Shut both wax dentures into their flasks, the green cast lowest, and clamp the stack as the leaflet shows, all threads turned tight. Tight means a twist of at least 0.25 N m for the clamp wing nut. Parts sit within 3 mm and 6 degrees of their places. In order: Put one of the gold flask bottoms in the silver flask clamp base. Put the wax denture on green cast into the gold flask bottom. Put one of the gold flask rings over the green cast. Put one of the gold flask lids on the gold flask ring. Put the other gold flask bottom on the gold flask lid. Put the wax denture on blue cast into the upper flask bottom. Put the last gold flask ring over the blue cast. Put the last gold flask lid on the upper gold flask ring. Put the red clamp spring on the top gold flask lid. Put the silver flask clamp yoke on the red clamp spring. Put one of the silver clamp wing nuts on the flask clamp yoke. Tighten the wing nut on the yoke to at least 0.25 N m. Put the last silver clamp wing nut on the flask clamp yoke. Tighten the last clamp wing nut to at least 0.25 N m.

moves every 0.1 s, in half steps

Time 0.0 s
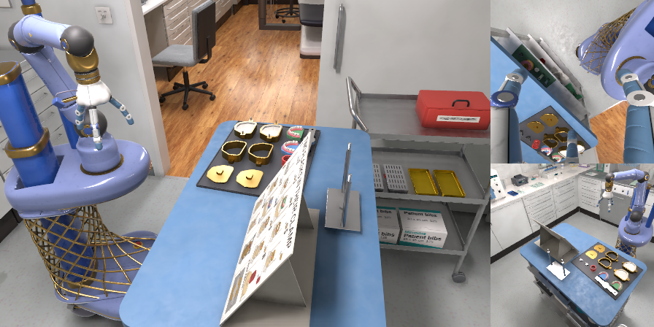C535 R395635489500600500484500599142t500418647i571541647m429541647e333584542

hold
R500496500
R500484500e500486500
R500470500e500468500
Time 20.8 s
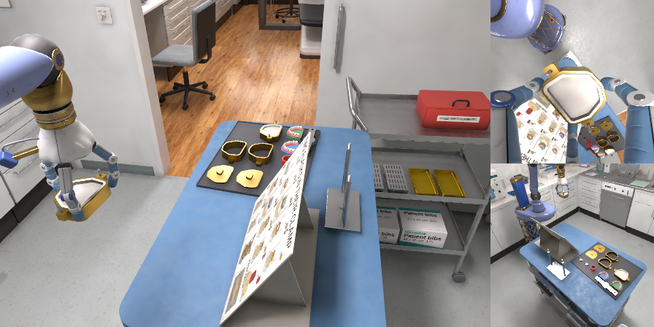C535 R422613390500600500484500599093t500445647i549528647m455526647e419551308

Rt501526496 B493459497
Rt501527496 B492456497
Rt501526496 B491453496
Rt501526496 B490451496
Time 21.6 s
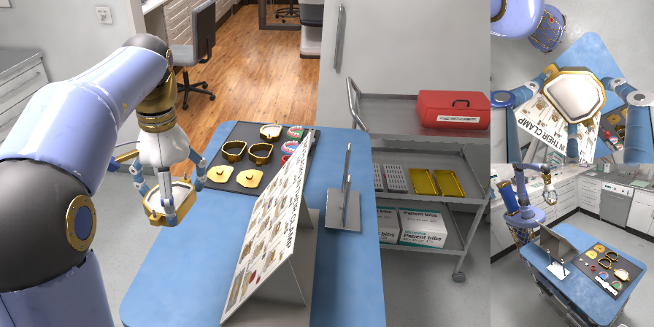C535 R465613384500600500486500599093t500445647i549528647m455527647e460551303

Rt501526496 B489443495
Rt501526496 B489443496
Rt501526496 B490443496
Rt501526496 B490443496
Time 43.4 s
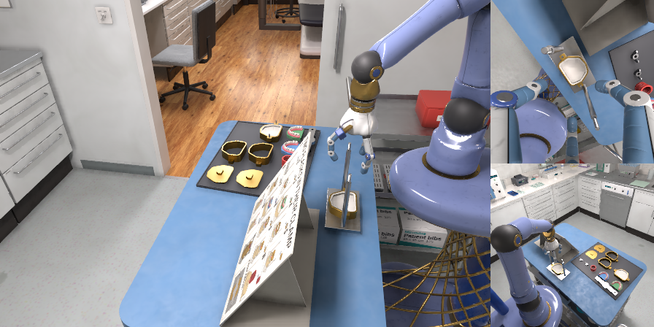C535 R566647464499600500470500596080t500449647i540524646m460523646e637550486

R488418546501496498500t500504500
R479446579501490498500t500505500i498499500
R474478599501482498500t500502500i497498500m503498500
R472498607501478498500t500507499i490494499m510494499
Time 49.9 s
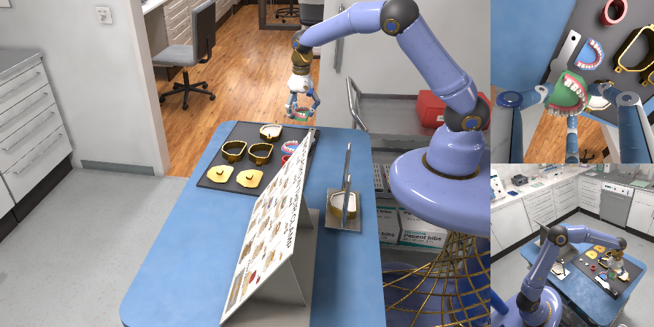C535 R542664558499600501404499529058t500460646i531517646m469518646e596569504

R524450397498498499500e557450439
R525450395498496499500
R523452394
R524452397499496497500
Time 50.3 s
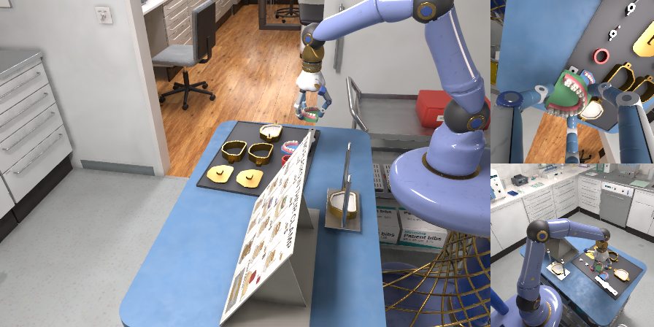C535 R546653536498600501404498527058t500460646i531517646m469518646e609559493

R524452397499496497500
R523450394
R524452393498496499500
R524456393
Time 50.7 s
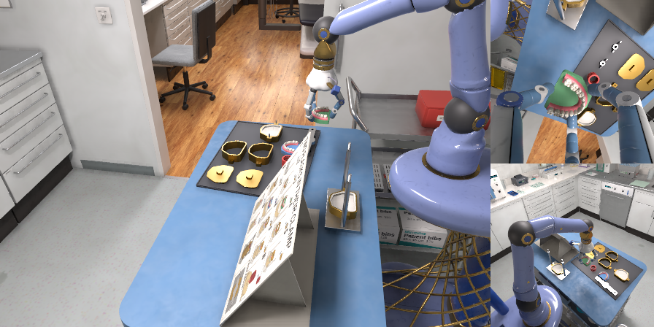C535 R551643515499600501403499525058t500460646i531517646m469518646e625553489

R525464391498496499500
R523470390499496497500
R522476389499496497500
R524484385
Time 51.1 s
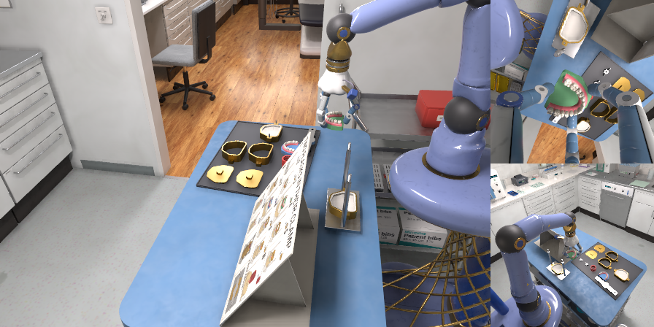C535 R556636492499600501403499522058t500460646i531517646m469518646e635550489

R525490386498498499500
R524498388
R519528404498498499500
R515564427
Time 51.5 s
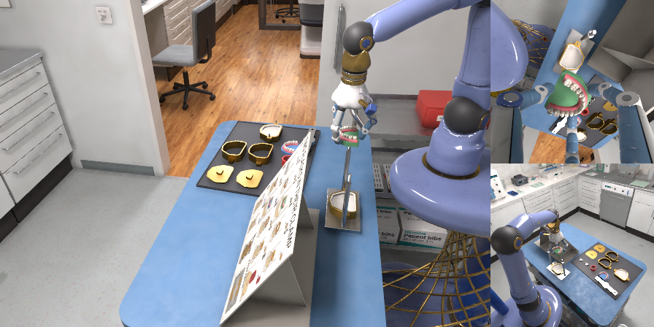C535 R560636471499600501402499521058t500460646i531517646m469518646e637550487

R507594458497498501500
R503610483
R501616498
R499616502m519491493
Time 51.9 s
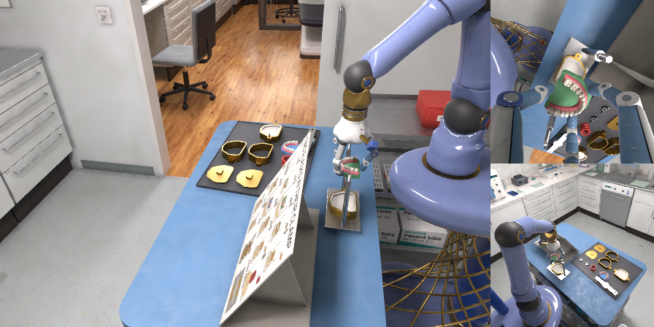C535 R562659464500600500402500521058t500460646i531517646m469518646e629552481

R499604502e445522459
R499588502
R499564502
R500540504i481491493
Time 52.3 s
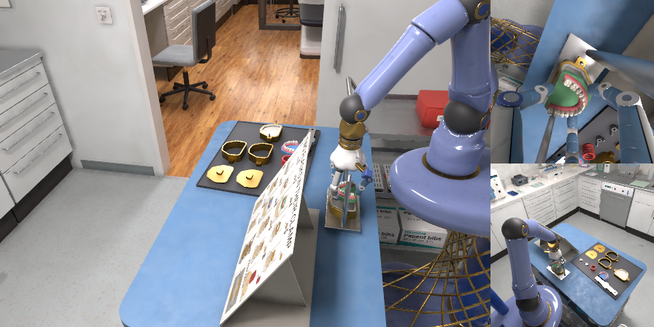C535 R562678464500600500402500521058t500460646i531517646m469518646e619556474

R501520503
R500510500
hold
hold
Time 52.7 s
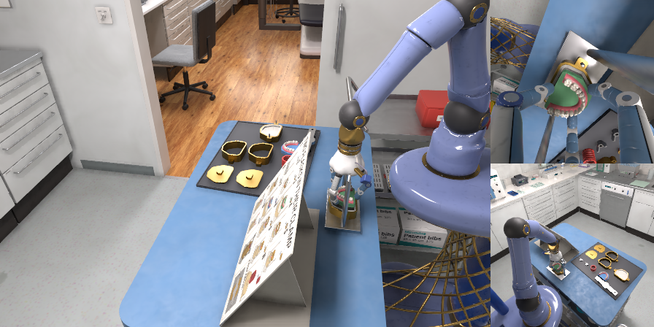C535 R562681464499600500402499521058t500460646i531517646m469518646e617557473

hold
R500504500
R500508500500498500500
R500510500
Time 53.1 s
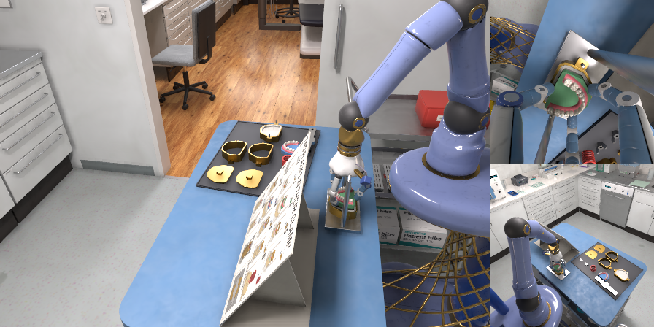C535 R562682464499600500402499520058t500460646i531517646m469518646e616558473

R499510502
R499508502
R500506500
R500504500
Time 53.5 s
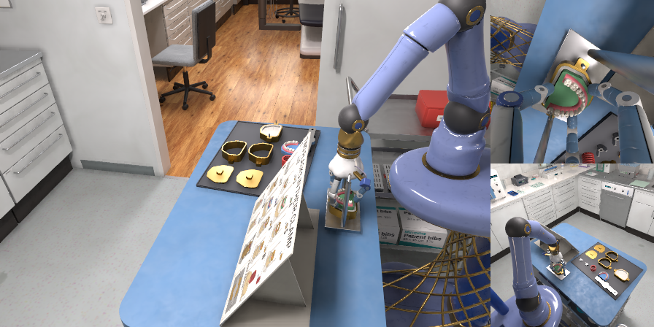C535 R562684464499600500402499520058t500460646i531517646m469518646e615558472

R500506500
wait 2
Rt500507499i491495498m510495498
Rt500499500i499500500m501500500
Ri501500500m499500500
Rt500498500i501501500m499501500
Rt500498500i502501500m498501500
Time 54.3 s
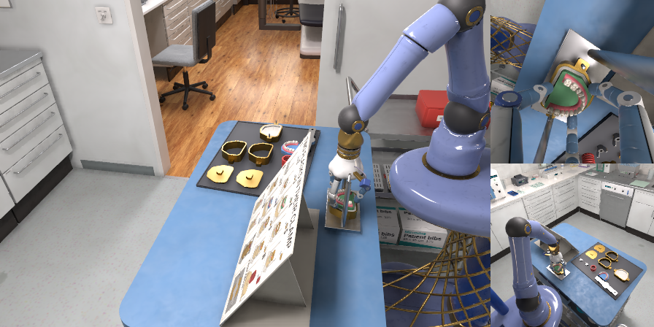C535 R562684464499600500402499520061t500458646i532518646m467518646e614558472

Rt500497500i502502500m498502500
Rt500497500i503502500m496502500
Rt500499500i504503500m496503500
Rt500501500i504503501m496503501
Ri504502501m496502501
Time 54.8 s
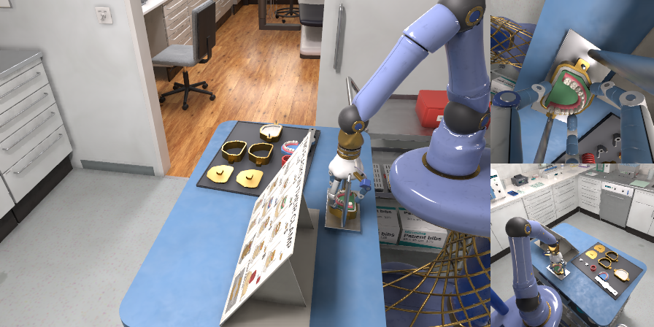C535 R562684464499600500402499520067t500456646i535520646m465520646e614558472

R500500500m497502501
R500498500i501500500
R500496500i499499500
Ri501501500m498501500
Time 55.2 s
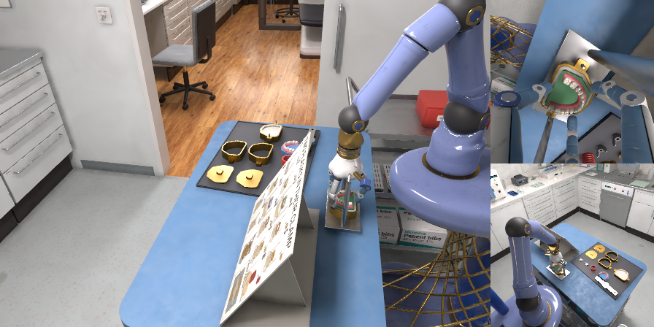C535 R562683464499600500402499520070t500457646i537520646m463522647e615558472

Rm499500500
Rt500499500
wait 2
R501482503t500494500i505503500m495503500
R502462501t500490500i509505500m492505500
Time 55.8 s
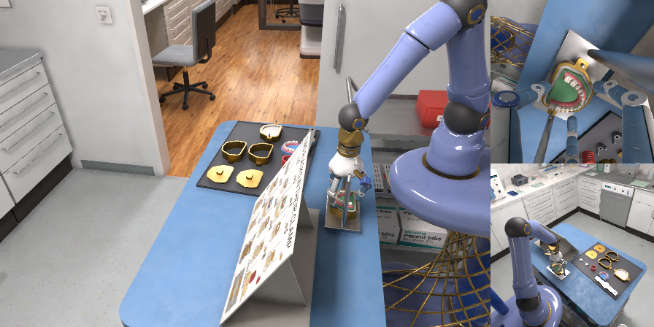C535 R562681464499600500402499520077t500453646i540523646m460523647e615558473

R500434500i508505500
R500412500501500498500
R500396500
R502386501
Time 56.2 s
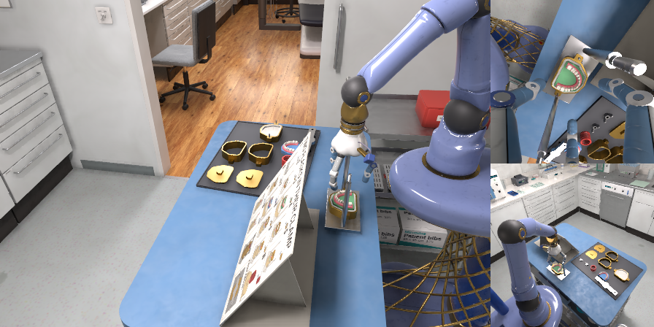C535 R562662464499600500402499520091t500446646i546527646m454526646e626553479

R502384501
R500386504
R490396524
R480412551
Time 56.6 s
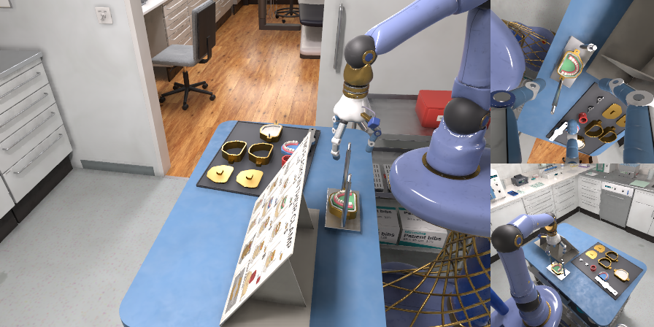C535 R561642466499600500402499520091t500446646i546527646m454526646e636550486

R469448580501502498500
R461482601
R459502609500504500500
R459508609500504500500
